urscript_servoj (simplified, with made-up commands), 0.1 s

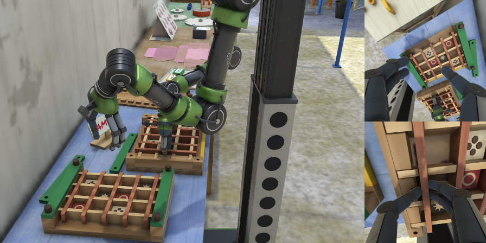R joints -42 -19 105 26 -59 131, 280 6 75, 0 -7 -100, -13 -99 7, 8, tips 0 -13 144, 12 12 146, -12 12 146. L joints 35 8 125 43 -113 128, 440 390 351, 3 2 -100, 76 -64 1, 59, tips 0 39 146, 12 -38 147, -12 -38 147. Torso joints 809. Base. Camera 261 1351 914, -3 -88 -47, -100 3 1
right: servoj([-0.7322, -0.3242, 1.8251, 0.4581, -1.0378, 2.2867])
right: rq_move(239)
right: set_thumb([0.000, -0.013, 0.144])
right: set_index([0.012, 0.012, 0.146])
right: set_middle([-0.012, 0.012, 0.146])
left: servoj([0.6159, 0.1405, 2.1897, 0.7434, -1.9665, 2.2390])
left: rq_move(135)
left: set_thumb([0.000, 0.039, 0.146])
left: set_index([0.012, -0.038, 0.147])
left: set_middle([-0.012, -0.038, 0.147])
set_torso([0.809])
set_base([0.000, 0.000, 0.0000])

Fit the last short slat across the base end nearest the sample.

right: servoj([-0.7323, -0.3244, 1.8271, 0.4575, -1.0392, 2.2878])
right: rq_move(232)
right: set_thumb([0.000, -0.015, 0.144])
right: set_index([0.012, 0.015, 0.146])
right: set_middle([-0.012, 0.015, 0.146])
left: rq_move(134)
left: set_index([0.012, -0.039, 0.147])
left: set_middle([-0.012, -0.039, 0.147])
set_base([0.000, 0.000, -0.0001])
